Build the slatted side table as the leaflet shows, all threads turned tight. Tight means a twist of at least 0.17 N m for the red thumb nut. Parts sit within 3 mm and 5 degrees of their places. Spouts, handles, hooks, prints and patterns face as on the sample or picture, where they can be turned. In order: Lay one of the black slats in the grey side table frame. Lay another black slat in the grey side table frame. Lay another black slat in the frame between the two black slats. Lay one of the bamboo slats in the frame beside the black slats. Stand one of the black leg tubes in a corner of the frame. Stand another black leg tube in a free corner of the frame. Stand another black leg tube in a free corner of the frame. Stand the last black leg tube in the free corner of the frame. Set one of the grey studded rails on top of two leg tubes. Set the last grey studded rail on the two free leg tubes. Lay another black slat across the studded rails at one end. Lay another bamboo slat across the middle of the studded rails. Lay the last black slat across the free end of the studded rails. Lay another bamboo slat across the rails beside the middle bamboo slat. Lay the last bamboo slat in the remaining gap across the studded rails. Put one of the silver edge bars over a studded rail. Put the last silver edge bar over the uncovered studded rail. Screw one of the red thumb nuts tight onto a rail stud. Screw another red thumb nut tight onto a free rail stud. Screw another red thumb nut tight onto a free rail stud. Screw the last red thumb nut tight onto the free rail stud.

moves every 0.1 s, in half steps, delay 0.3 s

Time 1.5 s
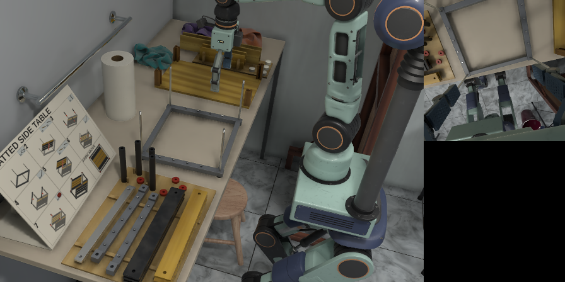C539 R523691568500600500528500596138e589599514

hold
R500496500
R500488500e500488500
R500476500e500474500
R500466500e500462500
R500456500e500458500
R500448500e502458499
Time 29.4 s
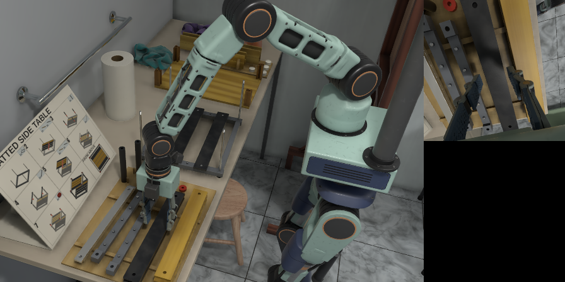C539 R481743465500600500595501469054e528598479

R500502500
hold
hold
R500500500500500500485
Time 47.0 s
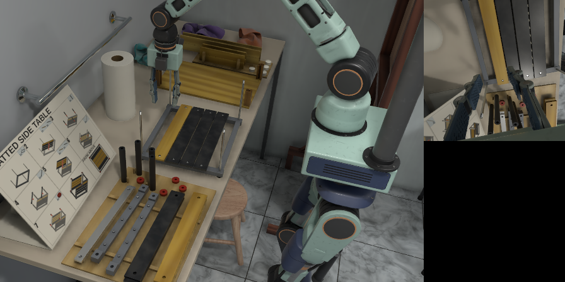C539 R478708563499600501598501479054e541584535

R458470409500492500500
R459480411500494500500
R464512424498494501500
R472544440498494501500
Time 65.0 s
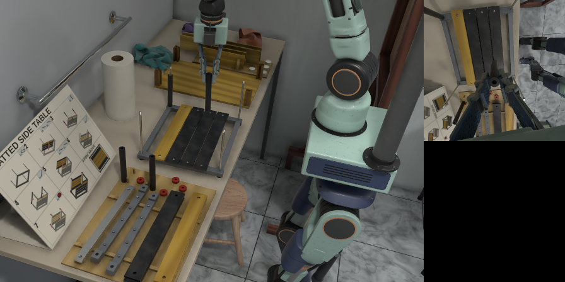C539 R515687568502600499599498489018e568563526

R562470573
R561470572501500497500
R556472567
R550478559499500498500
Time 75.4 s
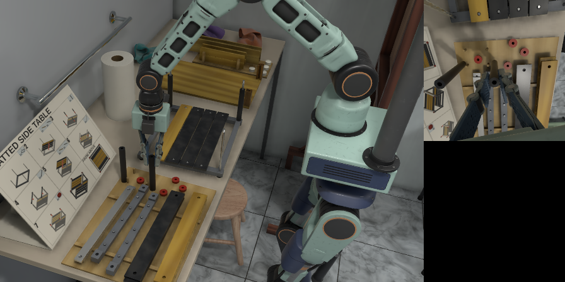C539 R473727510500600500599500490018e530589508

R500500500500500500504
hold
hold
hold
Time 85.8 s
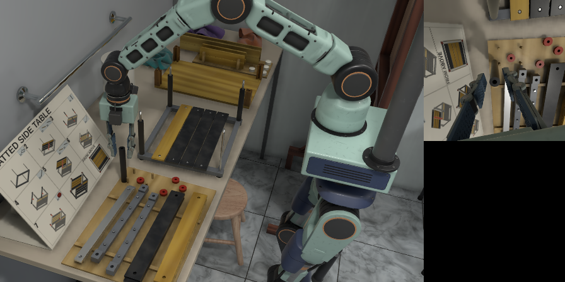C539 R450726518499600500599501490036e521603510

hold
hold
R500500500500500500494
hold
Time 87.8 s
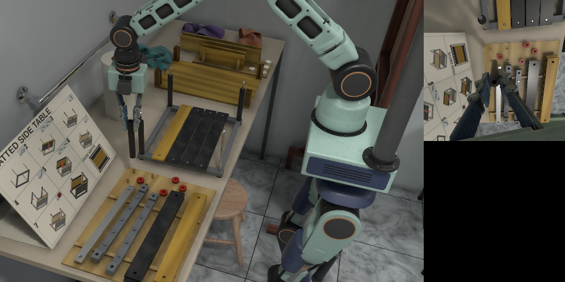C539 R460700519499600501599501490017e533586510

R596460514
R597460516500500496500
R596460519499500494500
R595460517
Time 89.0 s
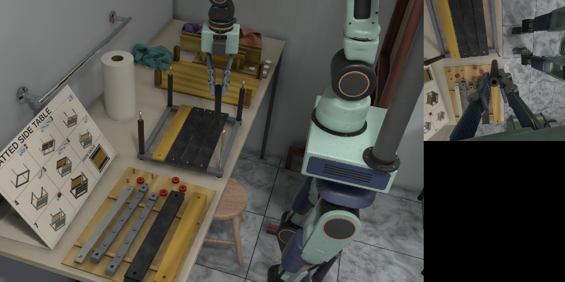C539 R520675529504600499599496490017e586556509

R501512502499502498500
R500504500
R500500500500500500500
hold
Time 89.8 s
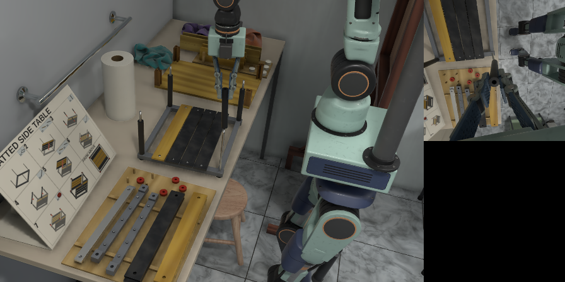C539 R523678530505600499599495489017e588556509

R500510500
R500508500
R500508500
hold
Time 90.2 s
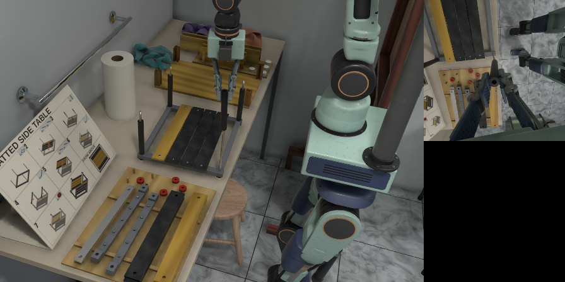C539 R523680530504600499599495489017e587556509

hold
hold
R498506501
R497512499500502500500
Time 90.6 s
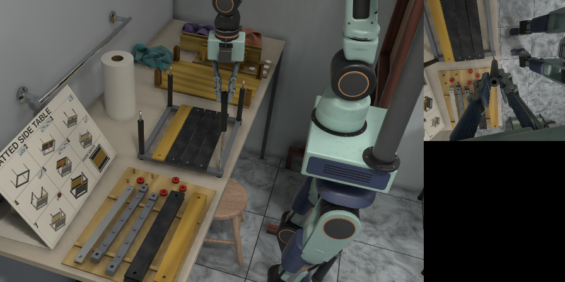C539 R523681530505600499599495489017e586556509

R500518500499502503500
R504524500501500506500
R507530501502500508500
R509538500500500509500
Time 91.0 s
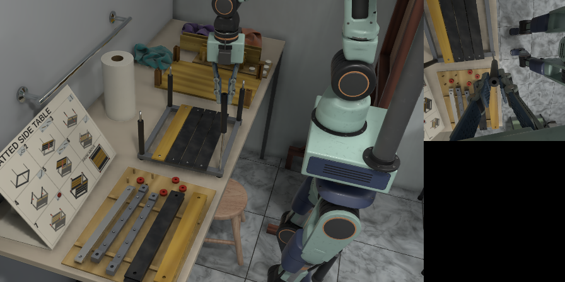C539 R523683530505600499599495489017e584556510

R506556499501500506500
R502572499
R500584500
R501586502
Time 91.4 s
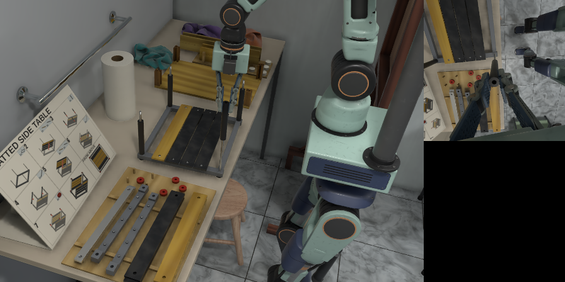C539 R525691530499600500599501489017e584556510

R500582500
R500574500
R500556500
R500536500
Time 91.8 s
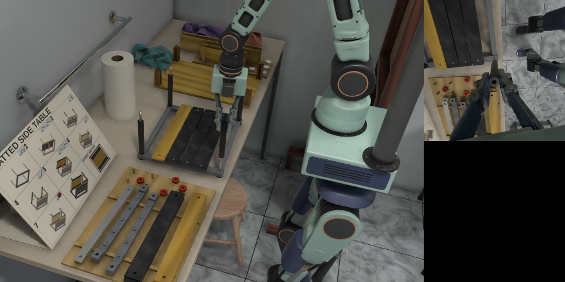C539 R525709530499600500599501489017e568561514

R500524500
R500518500
R500510500
hold
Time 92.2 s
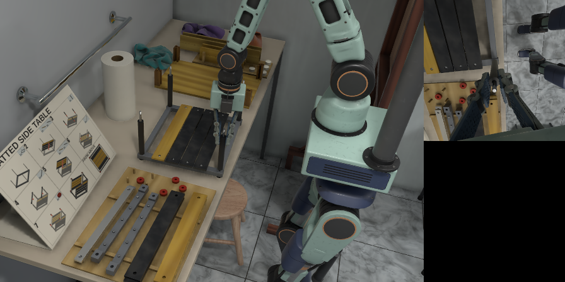C539 R525721530499600500599501489017e555568517

R500500500
hold
R500500500499500498513
hold
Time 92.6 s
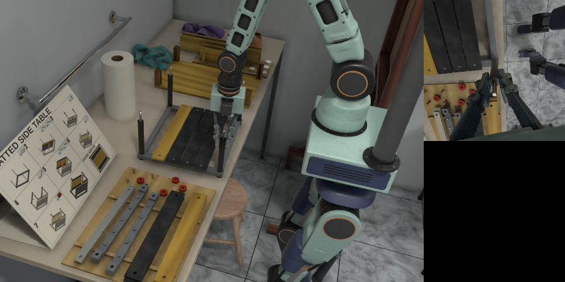C539 R525722530499600500599501489017e553569518

R500500500500500500500
hold
hold
hold
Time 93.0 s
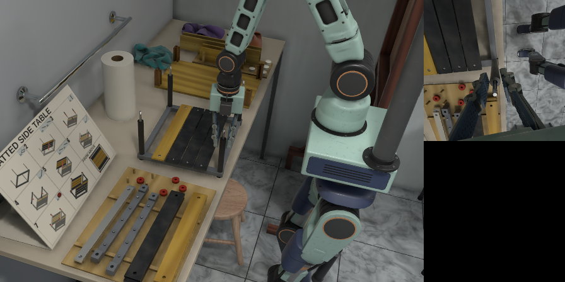C539 R525722530500600500599500489030e553569519

hold
hold
R500490500
R500478500
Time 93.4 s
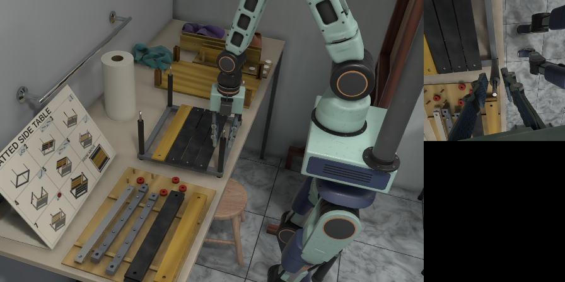C539 R525722530499600500599501489030e553569519

R500462500
R500450500
R500436500
R500432500
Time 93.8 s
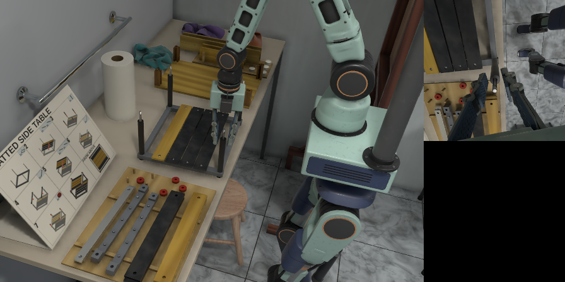C539 R525719530499600500599501489030e555568518

R493440495
R482458487500502500500
R463486472500504500500
R445512457499506498500
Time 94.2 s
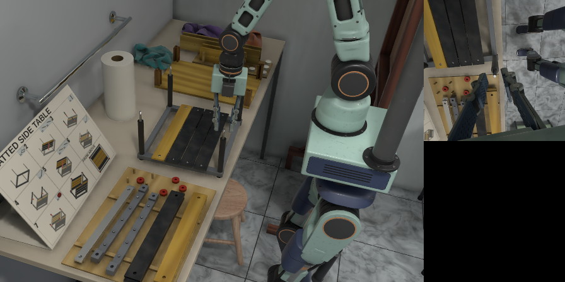C539 R525705529499600500599501489030e568561513

R431530444499508498500
R424534439500508500500
R420534436501508502500e431534480
R420534436501508502500e434538479
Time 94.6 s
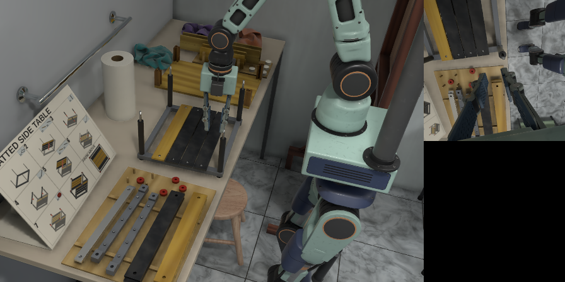C539 R516703522500600500599500485030e568561510

R421536438498508501500e437542470
R420536436498508501500e438546465
R420534436499508503500
R421534438499508503500
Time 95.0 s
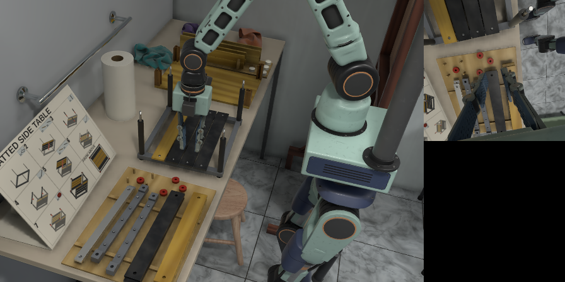C539 R498711508500600501598500479030e552569505

R421534438499508503500
R421534438499508503500
R420536436498508501500
R421536438500508500500
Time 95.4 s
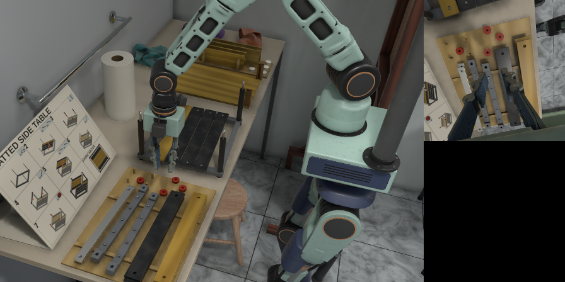C539 R481719494500600500596500473030e539580497

R426536442501508502500
R435538451499506503500
R458548468499504503500
R480558484499502503500
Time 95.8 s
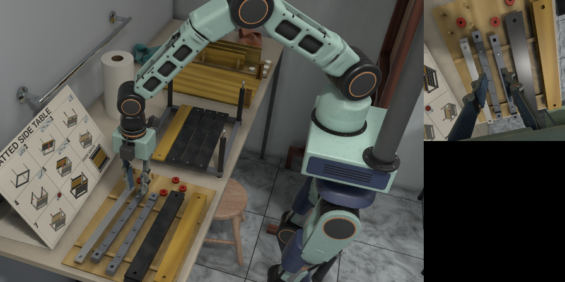C539 R463727480501600501594500467030e528595488

R493548495
R497530499
R501514502
hold
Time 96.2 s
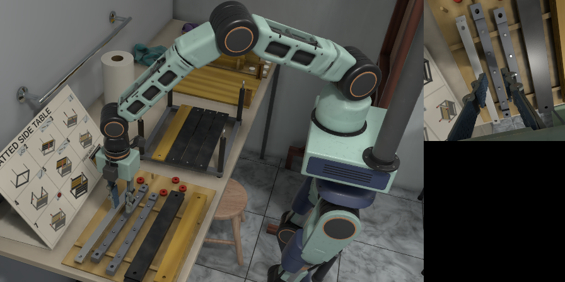C539 R455738474500600501594500465030e521609483

hold
hold
R500508500500500500495
R500520500
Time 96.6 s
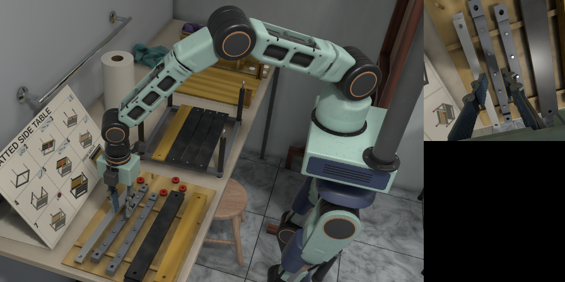C539 R455741474499600500594501465030e520611483

R500532500
R500538500
R500532500
R500522500
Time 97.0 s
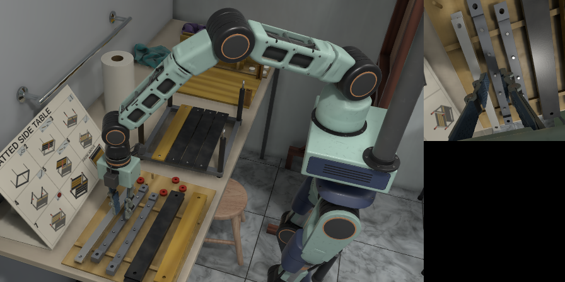C539 R455744474499600500594501465025e520613483

R500510500
hold
hold
hold
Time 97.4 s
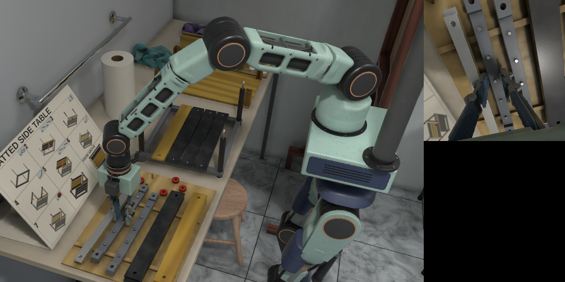C539 R455750474500600500594501465025e518617482

R500500500500500500489
hold
hold
hold
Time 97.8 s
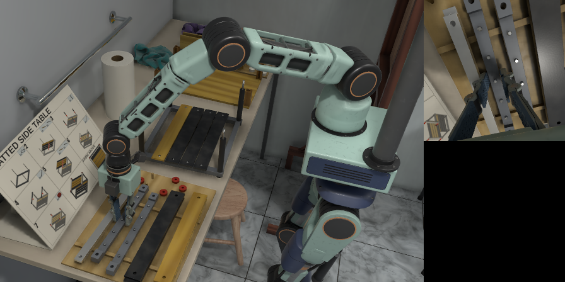C539 R455750474499600500594501465025e518618482

hold
hold
R500500500500500500490
hold
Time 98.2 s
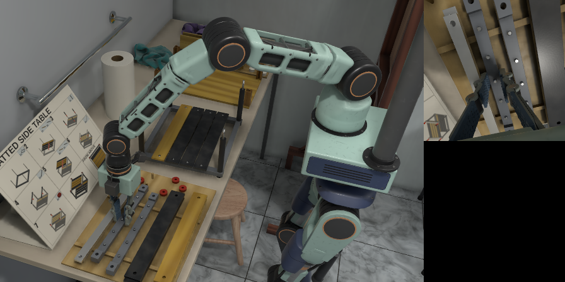C539 R455750474499600500594501465021e518618482

hold
hold
hold
hold
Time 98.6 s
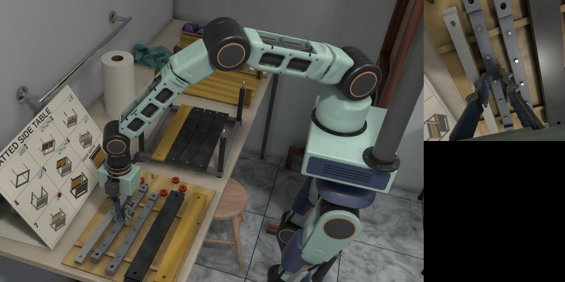C539 R455750474499600500594501465021e518618482

R500490500
R500478500
R500456500
R500434500
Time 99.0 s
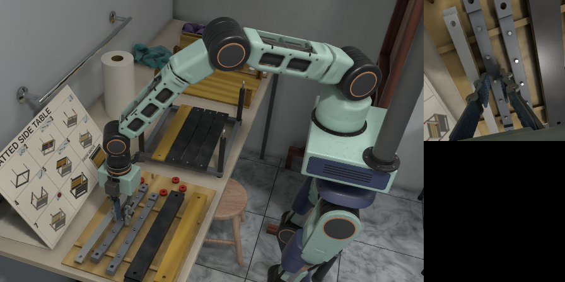C539 R455750474499600500594501465021e518618482

R501414502e521442514
R503402505500498500500
R506400515500494500500
R510402527501490497500
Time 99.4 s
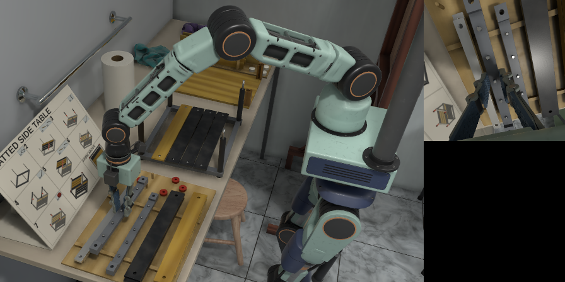C539 R455739474499600500594501465021e520611482

R517412545501486497500
R524424562499480498500
R532446576499474498500
R536466585502470499500
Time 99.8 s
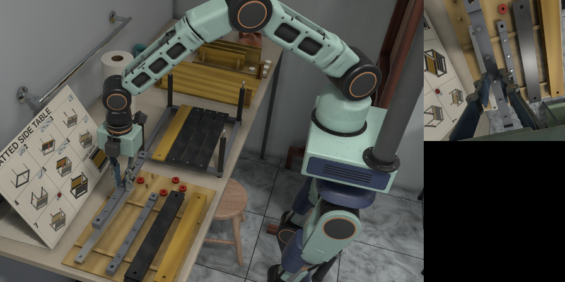C539 R457719477499600500595501469021e527596487

R537480591502468499500
R538484593501466497500
R540486596501466497500
R538486593501468497500
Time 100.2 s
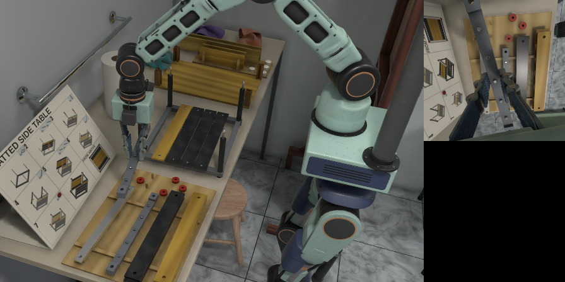C539 R464706496499600501600501490021e535584497

R539486595502466499500
R538486593500466500500
R539486595499468498500
R538486597501468497500
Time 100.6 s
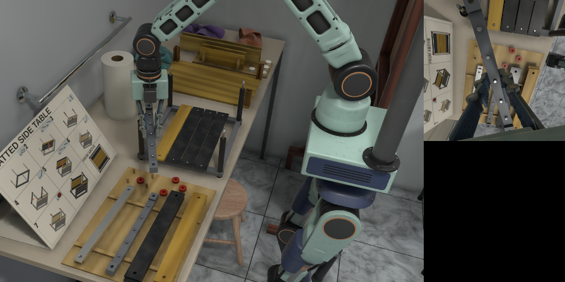C539 R473703517500600501599499517021e540578508

R538484596501466497500
R539486595501466497500
R539486595502466499500
R539486595502466499500
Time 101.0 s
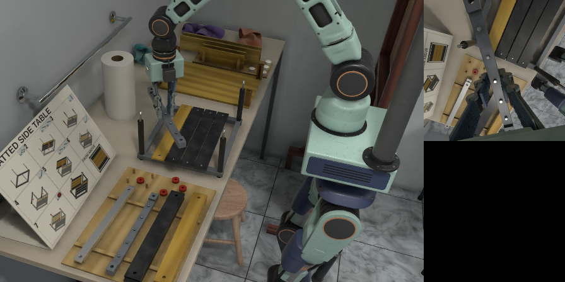C539 R482701538501600501591499541021e546574519

R538486593499468498500e528498548
R537486594499468498500e527500551
R538486596502468499500
R539486595502466499500
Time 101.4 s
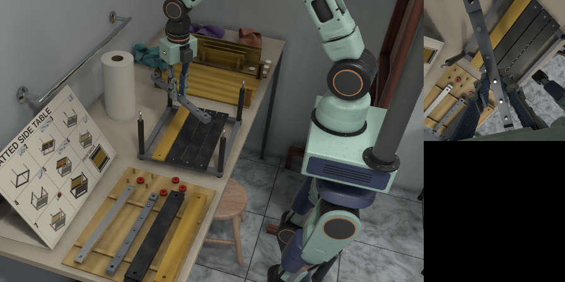C539 R491698559502600502577498563021e552573529

R539486595499466498500
R538486593499466498500
R537486594502468499500
R538486593502468499500
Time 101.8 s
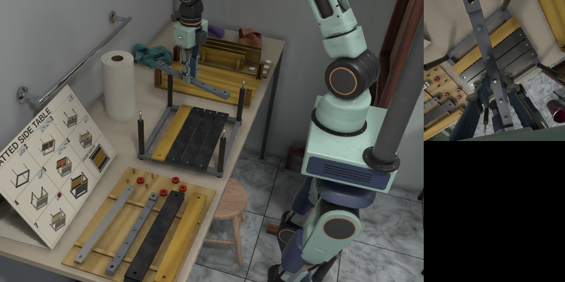C539 R500695580502600502558497581021e558573540

R533498582502472499500
R526512565500476500500
R516534543502484499500
R510550522502492499500
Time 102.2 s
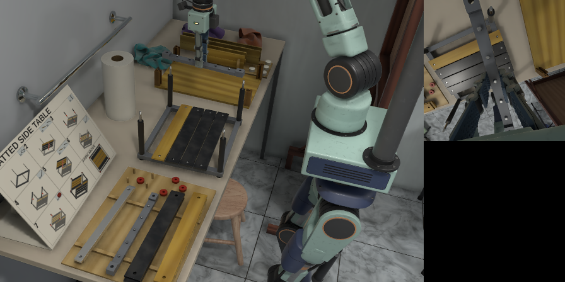C539 R508692601503600502537497593021e563575549

R504544507
R501528502
R500510500
R499502498
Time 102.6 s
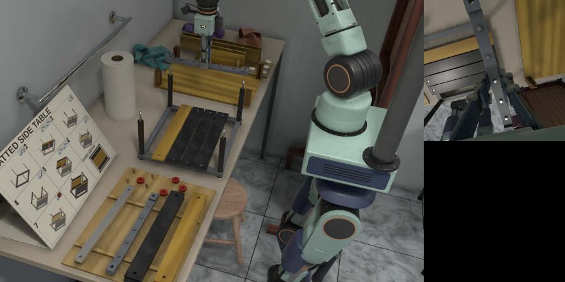C539 R512701609503600503527497596021e563581556

hold
hold
R500504500
R500508500
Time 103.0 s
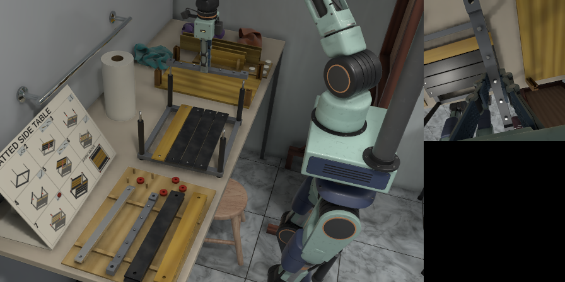C539 R512703609503600503527496596021e562582558

R498510501
R497510499
R499510498
R499508498
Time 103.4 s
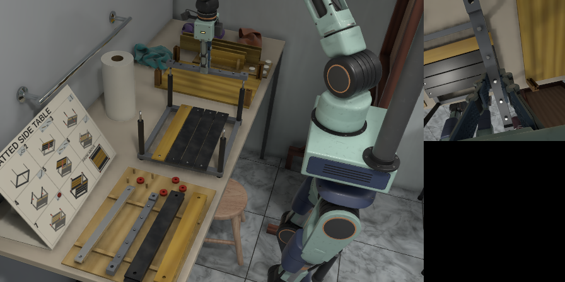C539 R512705609503600503527496596021e561583558

R499510498
R499512498
R497512499
R497510499
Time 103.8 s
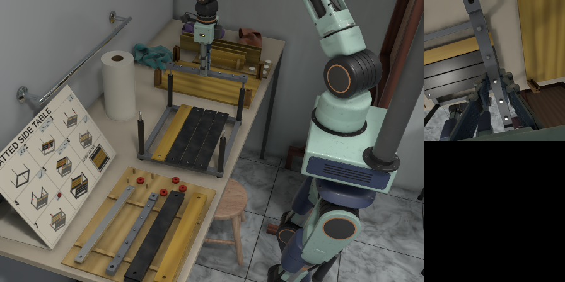C539 R512707609503600503527496596021e561584559

hold
hold
hold
R499504498499500503500
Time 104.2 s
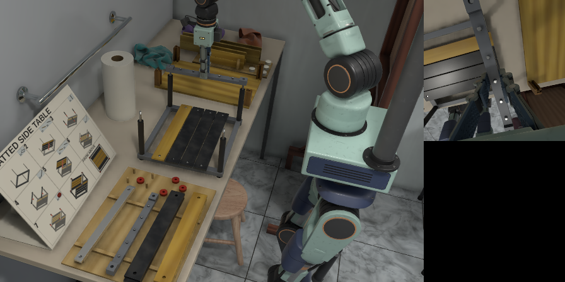C539 R512710609503600503527496596021e560585559

R500510500497500504500
R500516500495500503500
R501518502495500503500
R502516499
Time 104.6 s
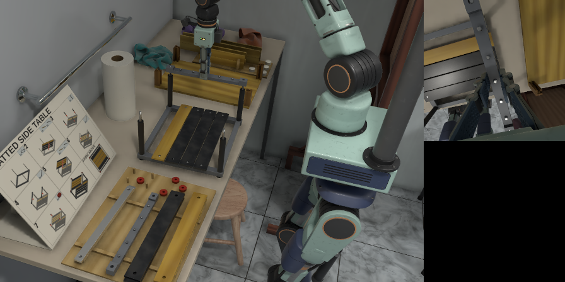C539 R512711609502600503527497596021e560585560

R502510499
hold
R500500500
hold
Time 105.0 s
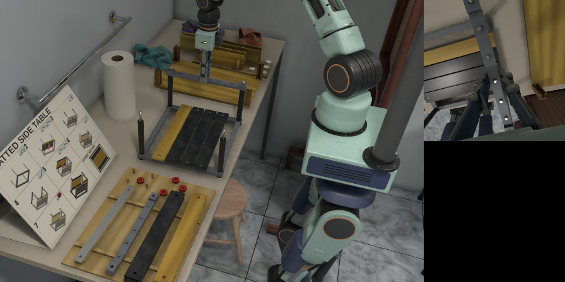C539 R512714609500600500527500596021e561587563

hold
R500500500500500500510
hold
hold
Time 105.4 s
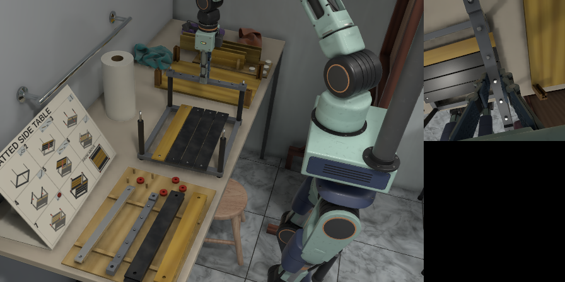C539 R512715609500600500527500596021e561588563

hold
hold
hold
hold
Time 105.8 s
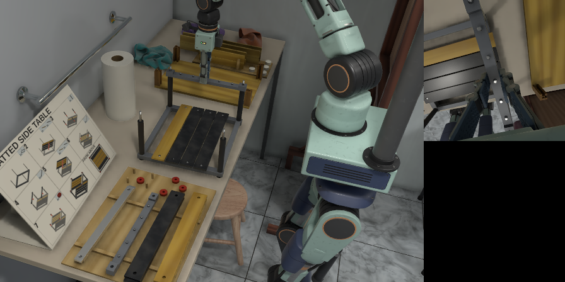C539 R512715609500600500527500596023e561588563

hold
R500490500500500500508
R500478500
R501464497
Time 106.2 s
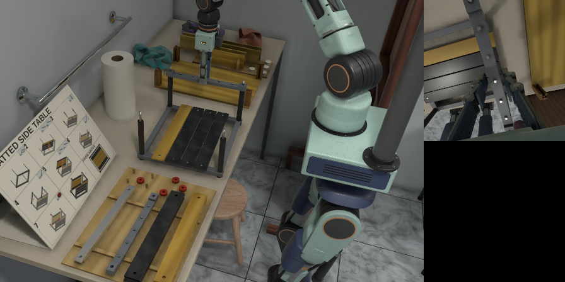C539 R512715609500600500527500596031e561588563

R498458492500498500500
R492472472500492500500
R485494451500486500500
R477508431500478500500
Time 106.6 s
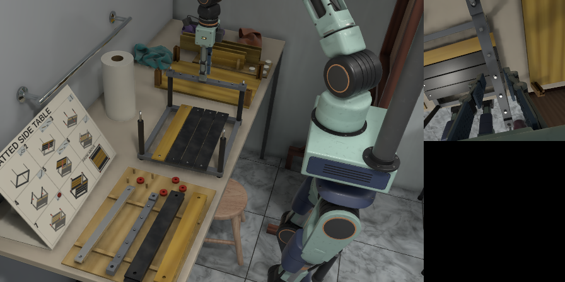C539 R512709609500600500526500596039e562585561

R472514413500474500500
R471516404500472500500
R469516403500472500500
R468516402499470498500e482494475
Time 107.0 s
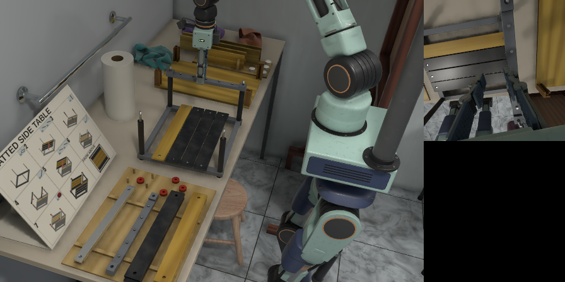C539 R508708597500600500514500599039e562581556

R470516402499470498500
R470516402498470501500
R469516403498472501500
R468516402500472500500
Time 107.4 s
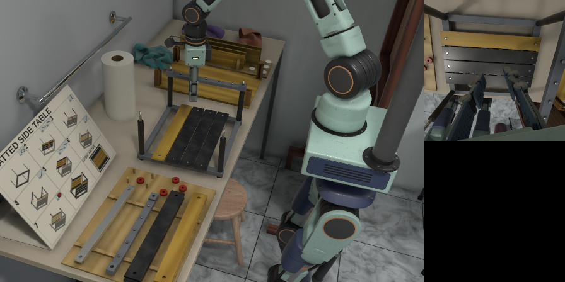C539 R501711575500600501491499600039e557579549

R470516401500470500500
R468516402500470500500
R469516403498472501500
R469518403498472501500
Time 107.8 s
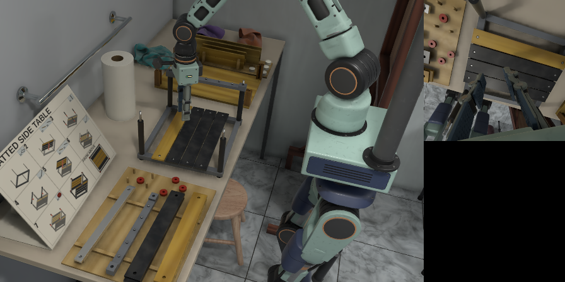C539 R494715553500600501469499595039e552579543

R470518402500470500500
R468516402500470500500
R468514402498472501500
R469516403498470501500
